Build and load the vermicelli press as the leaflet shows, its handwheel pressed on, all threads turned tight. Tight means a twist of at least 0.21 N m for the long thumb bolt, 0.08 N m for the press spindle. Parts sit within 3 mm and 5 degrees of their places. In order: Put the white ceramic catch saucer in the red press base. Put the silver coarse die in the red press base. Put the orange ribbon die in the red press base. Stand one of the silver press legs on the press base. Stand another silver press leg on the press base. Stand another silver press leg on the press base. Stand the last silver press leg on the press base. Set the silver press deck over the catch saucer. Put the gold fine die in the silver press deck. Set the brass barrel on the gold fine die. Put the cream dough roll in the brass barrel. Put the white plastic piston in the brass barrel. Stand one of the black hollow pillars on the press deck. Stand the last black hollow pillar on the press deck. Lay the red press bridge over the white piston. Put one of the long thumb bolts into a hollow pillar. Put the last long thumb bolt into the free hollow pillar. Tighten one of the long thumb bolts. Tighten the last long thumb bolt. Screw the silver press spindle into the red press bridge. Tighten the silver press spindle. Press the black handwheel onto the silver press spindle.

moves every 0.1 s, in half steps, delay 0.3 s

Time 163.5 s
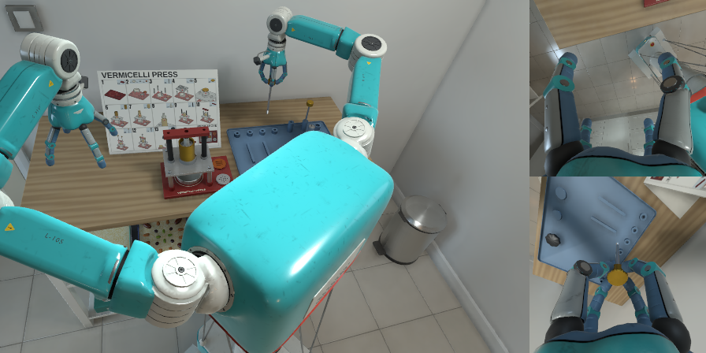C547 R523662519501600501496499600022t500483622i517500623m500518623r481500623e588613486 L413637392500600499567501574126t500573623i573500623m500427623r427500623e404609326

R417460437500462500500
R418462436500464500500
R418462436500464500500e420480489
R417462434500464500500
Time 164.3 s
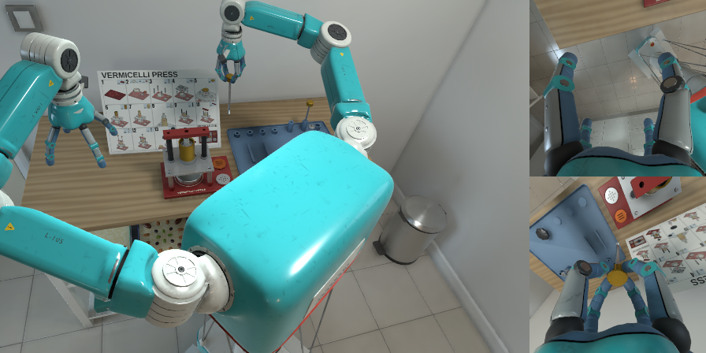C547 R487646492501600501444500583022t500483622i517500623m500518623r481500623e558607485 L413637392500600499567501574126t500573623i573500623m500427623r427500623e404608326

R415472431500464500500
R413474432500464500500
R416482433500464500500
R421490436501464502500
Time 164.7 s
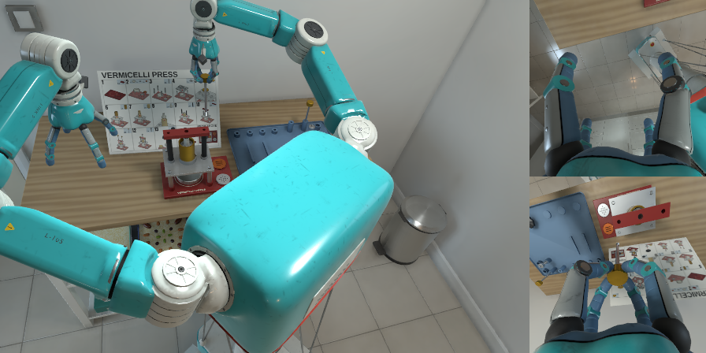C547 R469640478500600501423499564022t500483622i517500623m500518623r481500623e539605478 L413637392500600499567501574126t500573623i573500623m500427623r427500623e404608326

R436506450501470502500
R457518465501478502500
R480520483500488500500
R495514494
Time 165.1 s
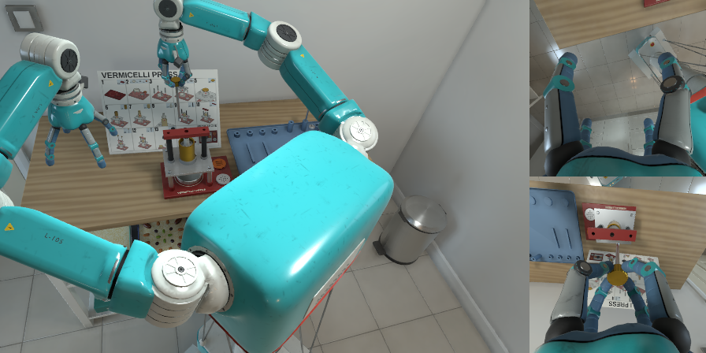C547 R451637464500600501409500541022t500483622i517500623m500518623r481500623e520604465 L413637392500600499567501574126t500573623i573500623m500427623r427500623e404608326

R502506499
hold
hold
hold
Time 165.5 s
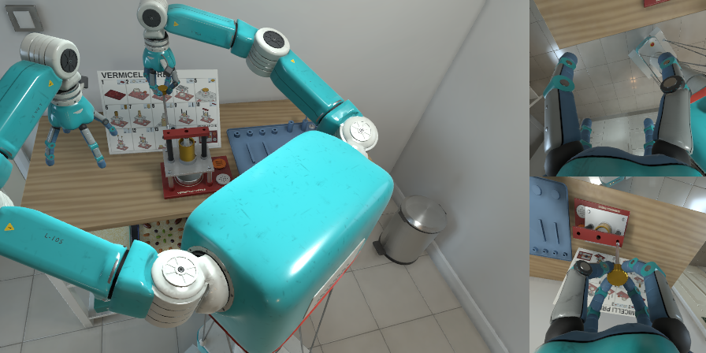C547 R444641459500600501405500531022t500483622i517500623m500518623r481500623e514606460 L413637392500600499567501574126t500573623i573500623m500427623r427500623e404608326

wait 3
R502504499
R503514498
R503516498
R500510497
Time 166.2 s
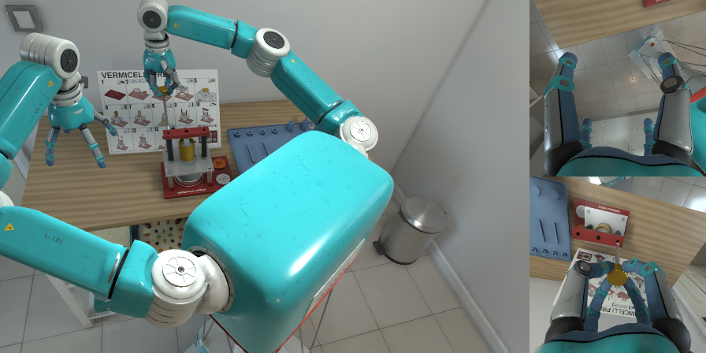C547 R444641459500600501405500531022t500483622i517500623m500518623r481500623e514606460 L413637392500600499567500574126t500573623i573500623m500427623r427500623e404608326

R500508497
R502508496
R503504498
hold
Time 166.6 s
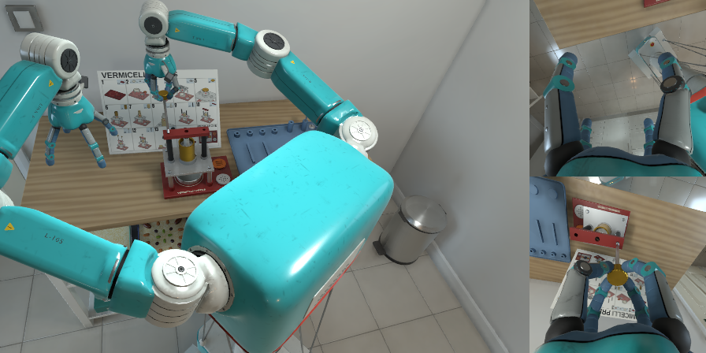C547 R444645459500600501405500532022t500483622i517500623m500518623r481500623e515608461 L413637392500600499567500574126t500573623i573500623m500427623r427500623e404608326

R502496499
hold
R502498499
R502508499500498500500
R502522499500494500500
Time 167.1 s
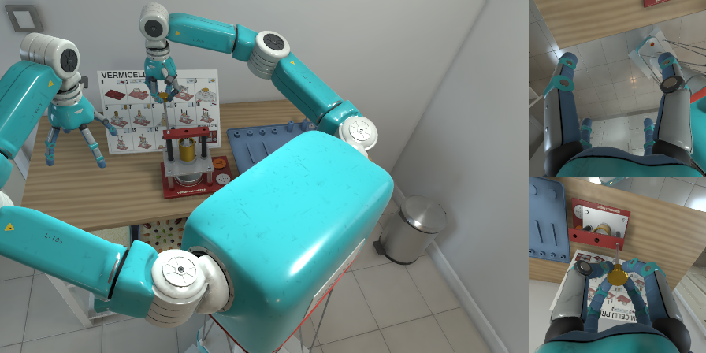C547 R445646459500600501405500532022t500483622i517500623m500518623r481500623e515609462 L413637392500600499567500574126t500573623i573500623m500427623r427500623e404608326

R502538499500492503500
R504550499500492503500
R504560499498490501500
R503568500500490500500e506530515
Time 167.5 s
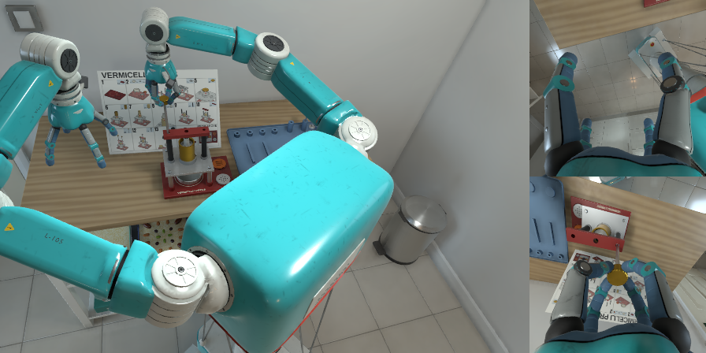C547 R444649459500600501404500530022t500483622i517500623m500518623r481500623e515610463 L413637392500600499567500574126t500573623i573500623m500427623r427500623e404608326

R502568499500490500500i484499492m499485493r516499492
R503564498498488501500
R504552499498490501500
R503534500
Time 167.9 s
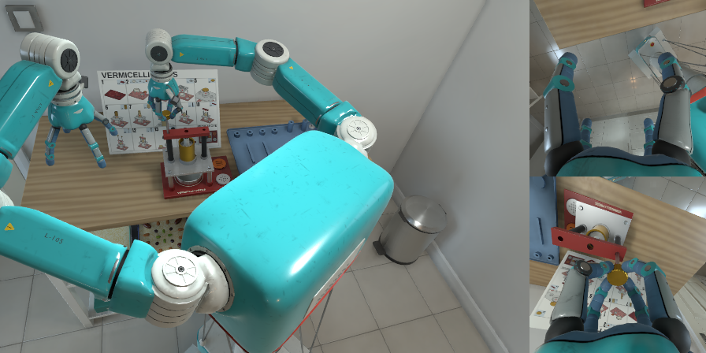C547 R445664460499600501402499522022t500483622i517500623m500518623r481500623e517617467 L413637392500600499567500574126t500573623i573500623m500427623r427500623e404608326

R500514497501498502500
hold
R502496499
hold
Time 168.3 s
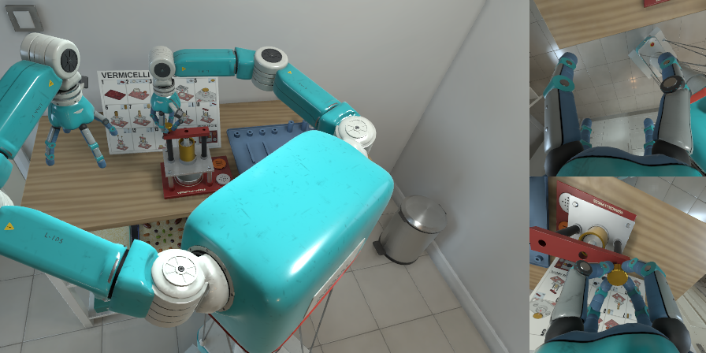C547 R445675460499600500401499517022t500483622i517500623m500518623r481500623e518622469 L413637392500600499567501574126t500573623i573500623m500427623r427500623e404608326

Rt500509496i485499493m499487494r514499493
R502500499t500507497i488499495m499489496r512499495
R502504499t500506498i490499496m499491497r510499496
R502506499t500505498i491499496m499493497r508499496
R502506499t500504498i492499496m499493497r508499497
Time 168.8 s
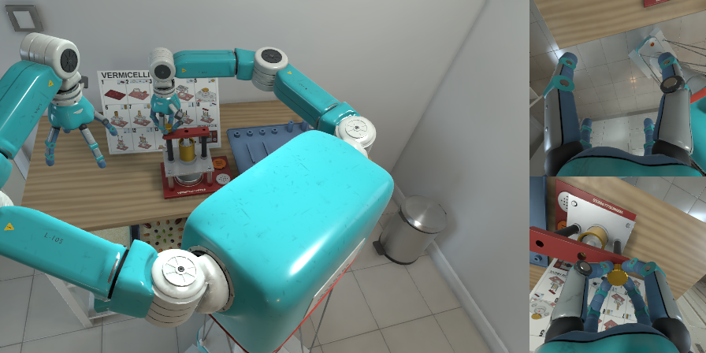C547 R445675460498600500401498516022t500483623i517500623m500518623r481500623e518623469 L413637392500600499567500574126t500573623i573500623m500427623r427500623e404608326

R503502498i493499496m499494497r507499497
Ri493499497m499495498r506499497
Rt500503499i494499498m499495498r506499498
Ri494499498m499495498r506499498
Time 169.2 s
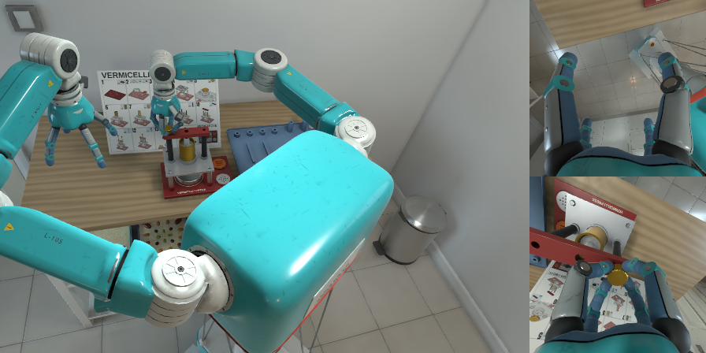C547 R445677460498600500401498516023t500482623i517500623m500519623r481500623e518624469 L413637392500600499567500574126t500573623i573500623m500427623r427500623e404608326

R503500498499506498500t500504498i492499497m499493497r508499497
R503500498499544498500t500509496i486499493m499486494r514499493
R503500498500586500500t500513493i479499488m499479489r521499489
R503500498500606500500t500513493i479499488m499479489r521499489
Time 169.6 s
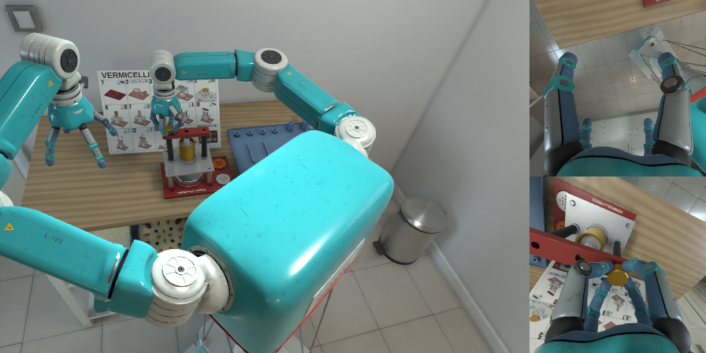C547 R445677460498600500401498517024t500482623i517500623m500519623r481500623e518624469 L413637392500600499567500574126t500573623i573500623m500427623r427500623e404608326

R503500498497610500500m499479489
R503500498497612500500m499480489
R504500499499610498500m499480489
R504500499499610498500
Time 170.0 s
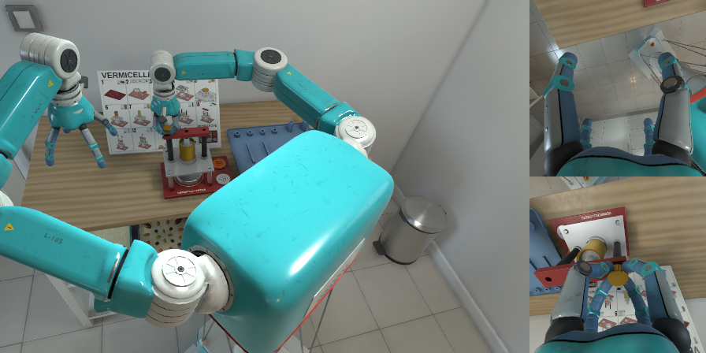C547 R445677460498600500429499570022t500484622i517500623m500518623r482500622e518623469 L413637392500600499567500574126t500573623i573500623m500427623r427500623e404608326

R504500499500612500500
R506500498500610500500
R506500498499612498500
R503500498497612500500
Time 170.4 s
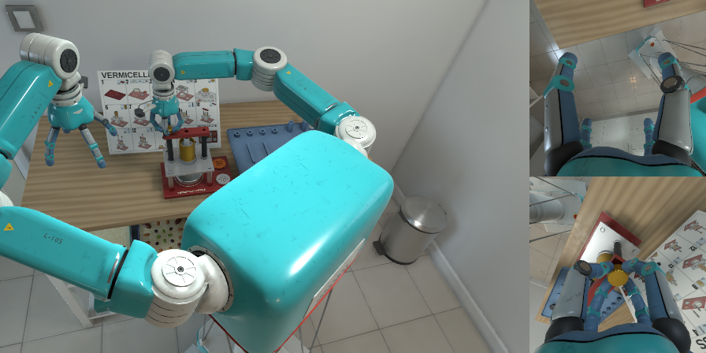C547 R444677460499600500501500600022t500483622i517500623m500518623r482500622e517622469 L413637392500600499567500574126t500573623i573500623m500427623r427500623e404608326

R503500498498610501500
R505500496500610500500e500486497
R505500496499612498500
R505500496497610500500
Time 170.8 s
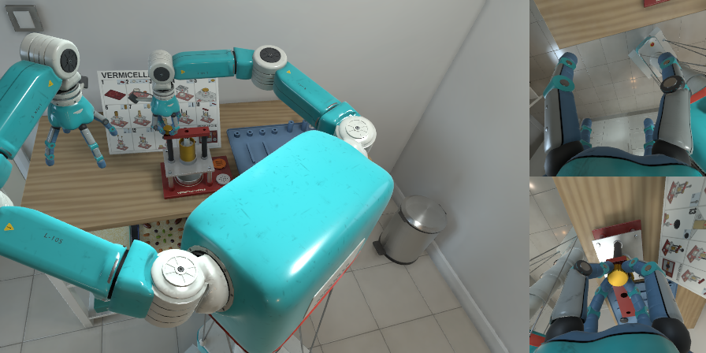C547 R444677460499600500573501568022t500483622i517500623m500518622r482500622e517621468 L413637392500600499567500574126t500573623i573500623m500427623r427500623e404608326

R505500496497610500500
R505500496499612498500
R502500496499612498500
R502500496500612500500
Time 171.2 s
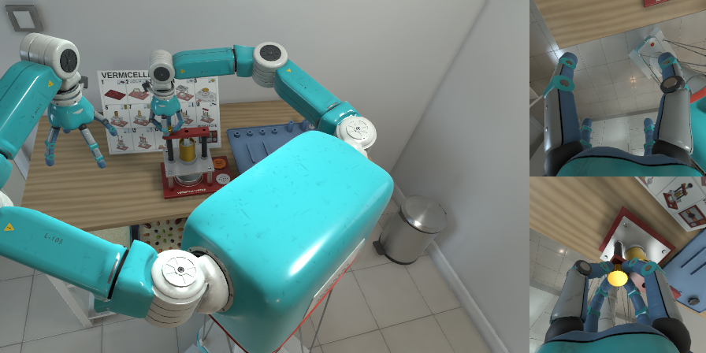C547 R445677460499600500600501495022t500483622i517500623m500518622r482500622e517619468 L413637392500600499567500574126t500573623i573500623m500427623r427500623e404608326

R505500496498612501500
R505500496497610500500
R502500496499610498500
R502500496499610498500
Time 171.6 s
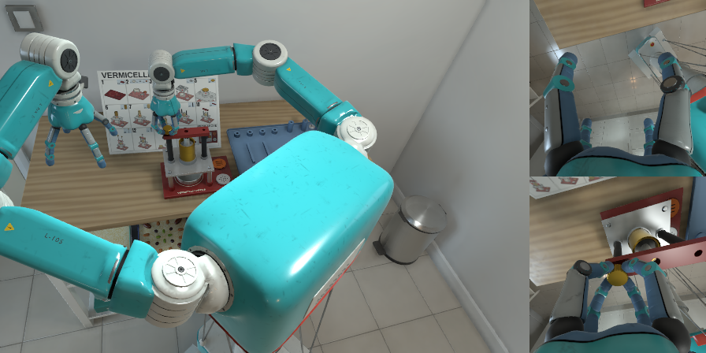C547 R444677460499600500572501430022t500483622i517500623m500518622r482500622e517617467 L413637392500600499567500574126t500573623i573500623m500427623r427500623e404608326

R502500496498610501500
R502500496498610501500
R502500496499610498500
R502500496499610498500
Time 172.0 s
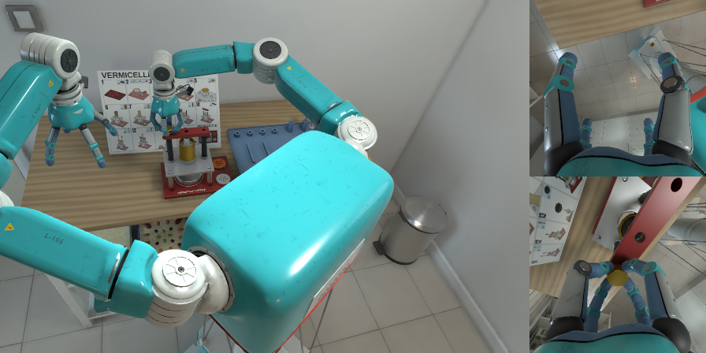C547 R445677460499600500489499401022t500483622i516500623m500518622r482500622e517615467 L413637392500600499567500574126t500573623i573500623m500427623r427500623e404608326

R503500498500602500500
R503500498498564501500
R502500499498524501500
hold
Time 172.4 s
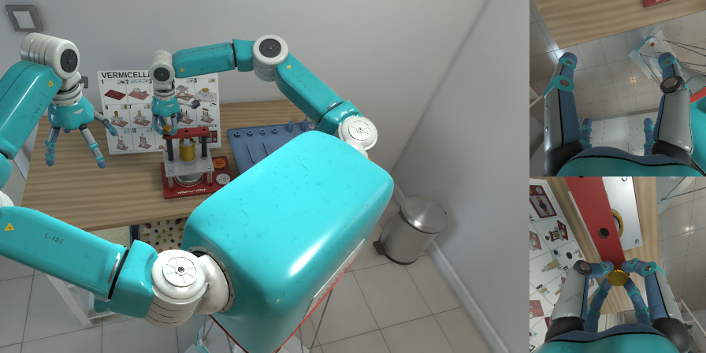C547 R445677460499600500421499439022t500483622i516500622m500518622r482500622e517613466 L413637392500600499567500574126t500573623i573500623m500427623r427500623e404608326

hold
R502500499500502500500t500510495i484500492m500485493r516500492
Rt500503499i494500498m500495498r506500498
Rt500499500i501500500m500501500r499500500
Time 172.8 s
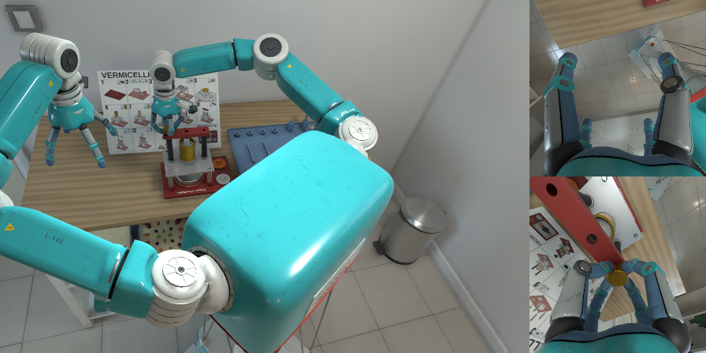C547 R445677460498600500411498455021t500483622i516500622m500518622r482500622e517612466 L413637392500600499567500574126t500573623i573500623m500427623r427500623e404608326

R502500499502494499500t500498500i502500500m500502500r498500500
R502500499502460499500t500497500i503500500m500503500r497500500
R502500499500422500500t500496500i504500500m500504500r496500500
R502498499500404500500t500493500i508500500m500506500r493500500
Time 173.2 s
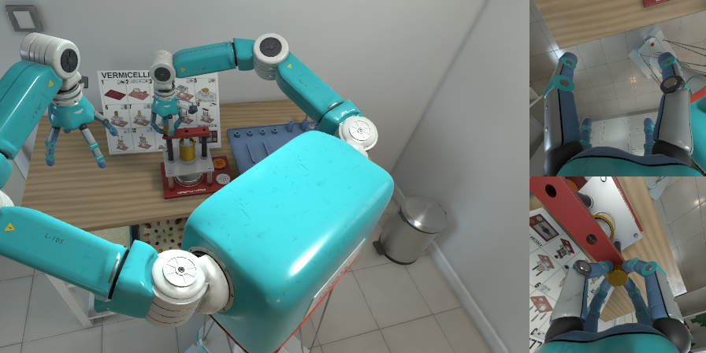C547 R445677460498600500410498456025t500482622i518500623m500520623r480500623e517612466 L413637392500600499567500574126t500573623i573500623m500427623r427500623e404608326

R502496499500400500500r495500500
R500496497501398502500
R502498499501400502500
R502498499503400500500t500499500m500501500
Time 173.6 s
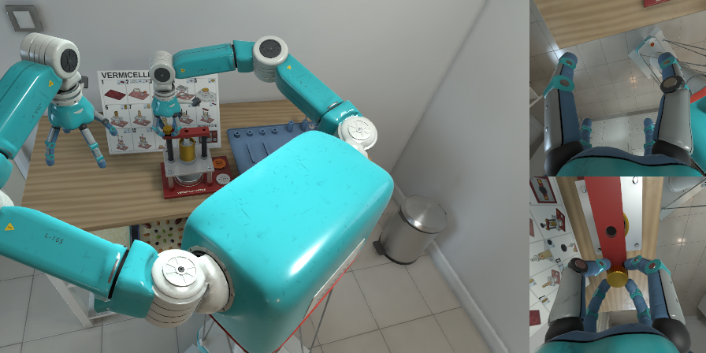C547 R445678460499600499448499415035t500476622i523500623m500524623r475500623e517614466 L413637392500600499567501574126t500573623i573500623m500427623r427500623e404608326

R502492499502408499500
R503472498500440500500t500499500
R506450501500474500500t500499500
R527442517501480502500t500500501
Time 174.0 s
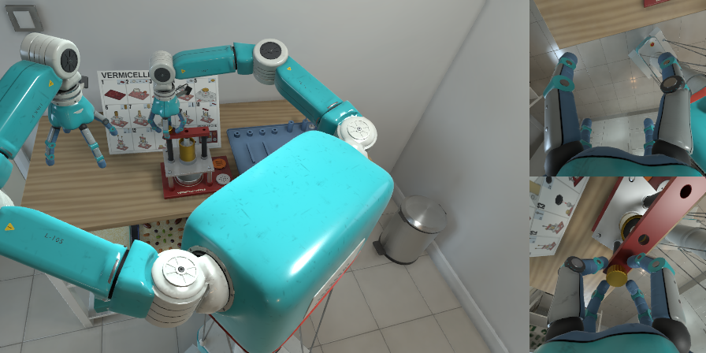C547 R445677460499600500518500402040t500473622i527500623m500527623r473500623e517616467 L413637392500600499567501574126t500573623i573500623m500427623r427500623e404608326

R553448535501470502500t500499500i501500500m500501500r499500500
R571464547500462500500t500500501e567474545
R577480551499462498500e572484544
R578488552500462500500e576492543
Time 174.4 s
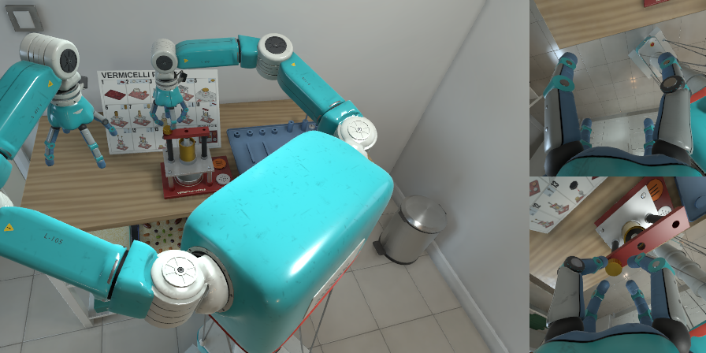C547 R448668462499600500543500410041t500473623i527500623m500527623r473500623e520613468 L413637392500600499567500574126t500573623i573500623m500427623r427500623e404608326

R581492553500462500500
R582496554502462499500
R581498553502462499500
R581500553500462500500
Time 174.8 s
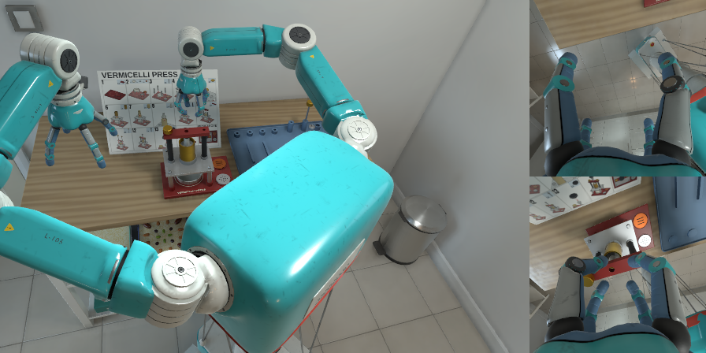C547 R464664473499600500567501426042t500473624i528500623m500528623r472500623e536609478 L413637392500600499567500574126t500573623i573500623m500427623r427500623e404609326

R579502554499462498500
R579502554500462500500
R579504554500460500500
R581506553502460499500
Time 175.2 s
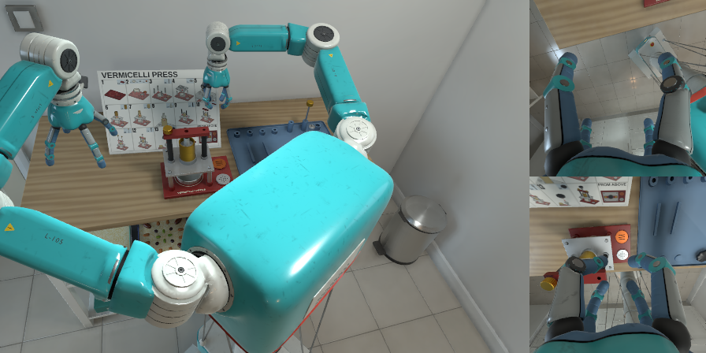C547 R482665485499600500585501447042t500473624i528500623m500528623r472500623e553610485 L413637392500600499567500574126t500573623i573500623m500427623r427500623e404609326

R581506553502462499500
R578508552500462500500e566502499
R578508552500462500500
R578510552500462500500
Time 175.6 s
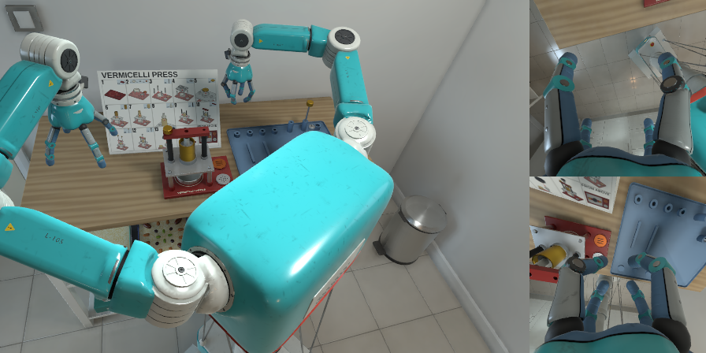C547 R499666497500600500597501474042t500473624i528500623m500528623r472500623e569612487 L413637392500600499567500574126t500573623i573500623m500427623r427500623e404609326

R579510554500460500500
R579512554502460499500
R578512552502462499500
R578514552500462500500
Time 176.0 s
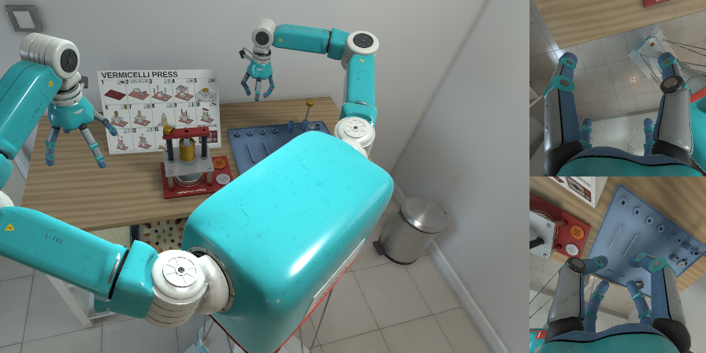C547 R515669509499600500600501502042t500473624i528500623m500528623r472500623e583613487 L413637392500600499567500574126t500573623i573500623m500427623r427500623e404609326

R578516552500460500500
R578516552500460500500
R578516552502460499500
R578518552503462500500
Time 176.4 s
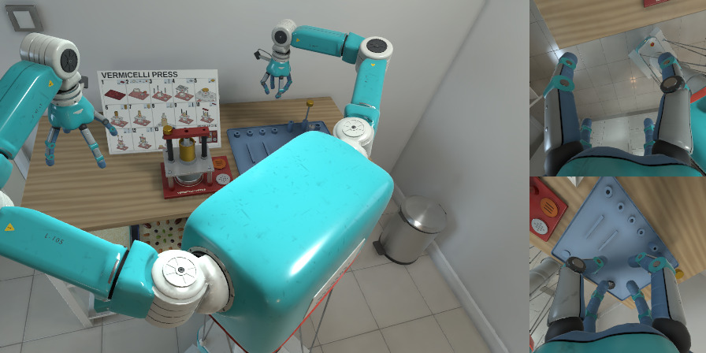C547 R532672520500600500595500530042t500473624i528500623m500528623r472500623e594615485 L413637392500600499567500574126t500573623i573500623m500427623r427500623e404609326

R578522552501462502500
R577524551500460500500
R574526550502460499500e506506501
R574532550502460499500
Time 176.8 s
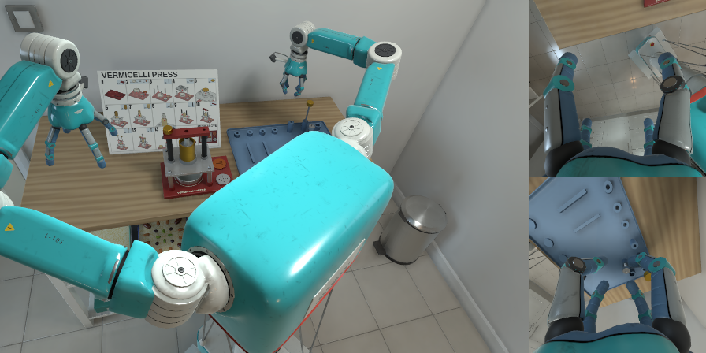C547 R548677532499600501583500556042t500473624i528500623m500528623r472500623e601616482 L413637392500600499567500574126t500573623i573500623m500427623r427500623e404609326

R569536546502462499500
R556542536500466500500
R538542524500472500500
R521532512502484499500
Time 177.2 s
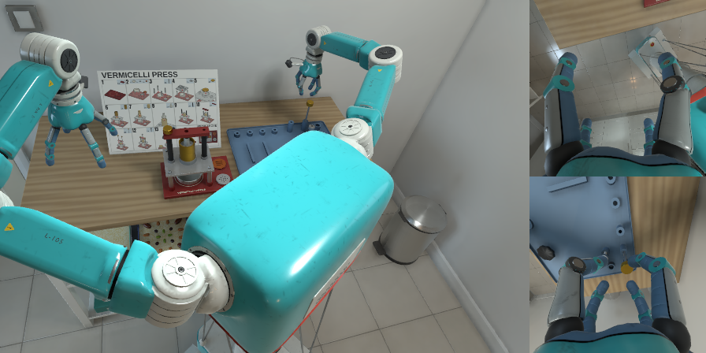C547 R564684543500600501563500577042t500473624i528500623m500528623r472500623e604618482 L413637392500600499567500574126t500573623i573500623m500427623r427500623e404608326

R507520502
R502506499500498500500
R499500498
hold
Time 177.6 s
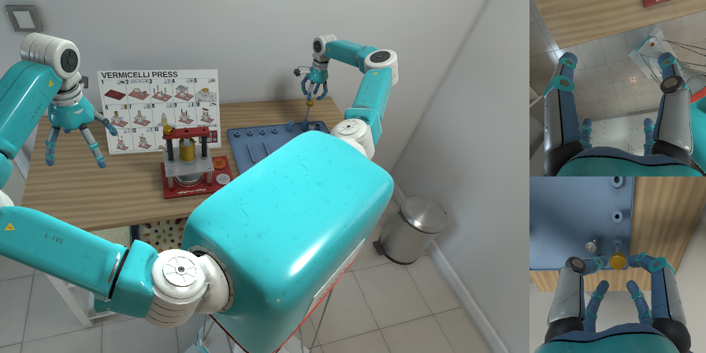C547 R571692547500600501550499587042t500473624i528500623m500528623r472500623e603622483 L413637392500600499567500574126t500573623i573500623m500427623r427500623e404608326

hold
hold
R500516497
R499534498t500505499i496500500m500496500r503500500
R499538498t500506499i495500500r504500500
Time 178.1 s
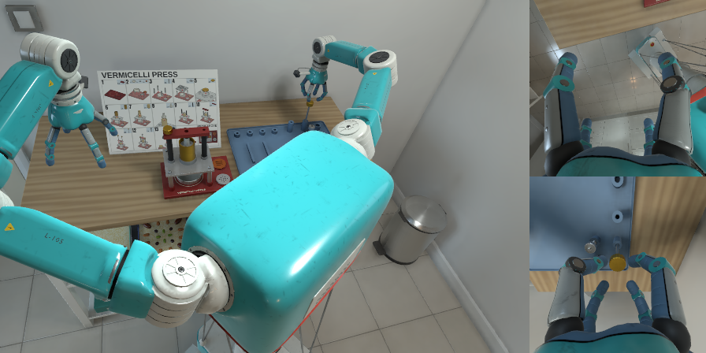C547 R571693547500600501549499587042t500473624i528500623m500528623r472500623e602623483 L413637392500600499567500574126t500573623i573500623m500427623r427500623e404608326

R500528500t500506500m500496500
R502514499t500504500i495500500m500495500r504500500
Rt500504500i495500500r504500500
Rt500505500i495500500m500495500r504500500
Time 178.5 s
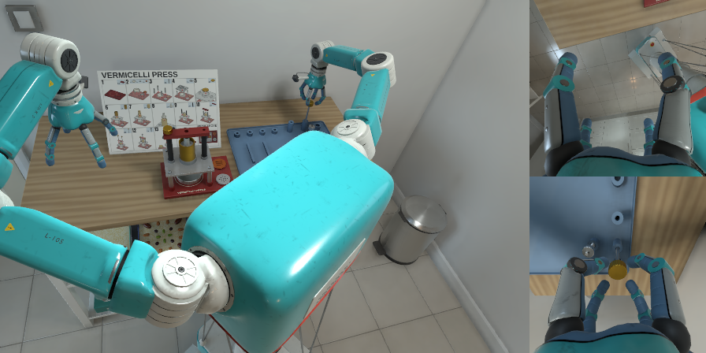C547 R571699547500600501549500587036t500476623i525500623m500526623r474500623e601625484 L413637392500600499567501574126t500573623i573500623m500427623r427500623e404608326

Rt500505500i495500500m500495500r504500500
Rt500505500i495500500m500495500r504500500
Rt500499500i495500500m500500499r504500500
R502494499t500504498i496500498m500494497r504500498
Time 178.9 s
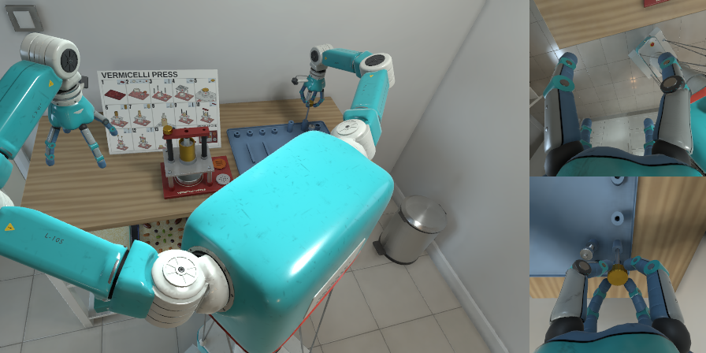C547 R571701547500600501549499587026t500482623i520500623m500521623r478500623e601626484 L413637392500600499567500574126t500573623i573500623m500427623r427500623e404608326

R502478499t500508496i490500495m500488495r510500496
R500456500t500513494i484500491m500482492r516500492
R498426497500498500500r516500492
R490406490500492500500t500512494
R468408474500480500500
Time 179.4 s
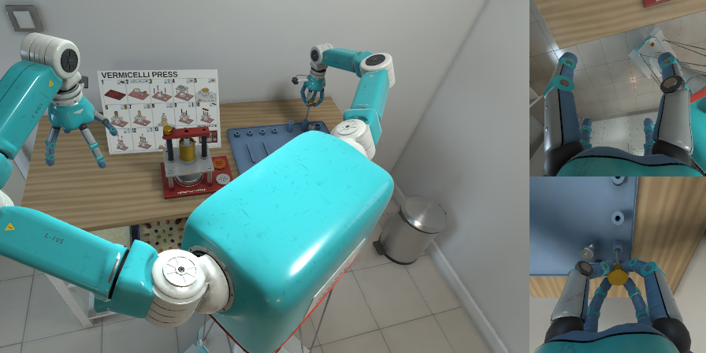C547 R571700547500600501549500587024t500483623i517500624m500520623r480500623e601625484 L413637392500600499567501574126t500573623i573500623m500427623r427500623e404608326

R447418455500468500500
R433430442500464500500
R428438439500464500500
R424444437498464501500e490480500
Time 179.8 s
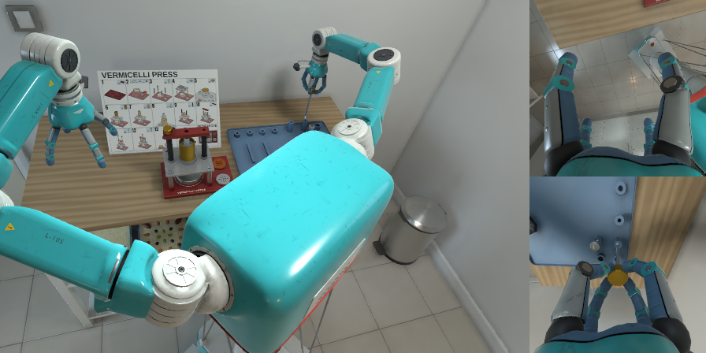C547 R568682545500600501543499590022t500484623i517500623m500519623r481500623e604619482 L414637392500600499567501574126t500573623i573500623m500427623r427500623e404608326

R424448437498462501500e482480503
R421450436500462500500
R423450435499464498500
R423452435497464500500
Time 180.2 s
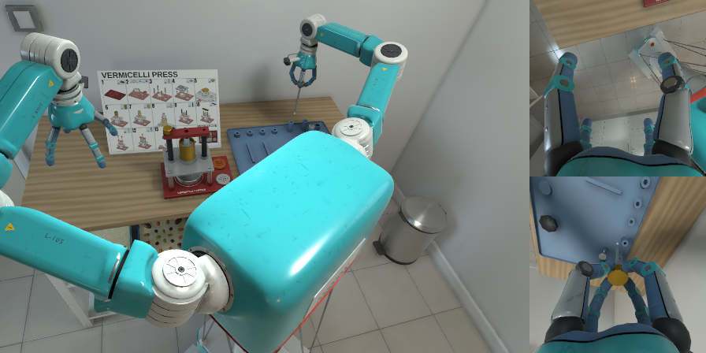C547 R552669532500600501517499598022t500484623i517500623m500519623r481500623e604615481 L414637392500600499567501574126t500573623i573500623m500427623r427500623e404608326

R422454433498464501500
R422456433500464500500
R420456435500464500500
R419458433498462501500e438482510
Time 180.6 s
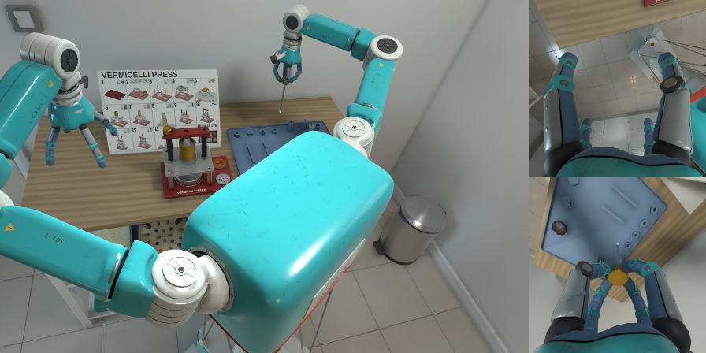C547 R535659519500600500490500599022t500484623i517500623m500519623r481500623e598612482 L413637392500600499567501574126t500573623i573500623m500427623r427500623e404608326

R422460433498464501500
R419460430500464500500
R420462432500464500500
R419464433500464500500
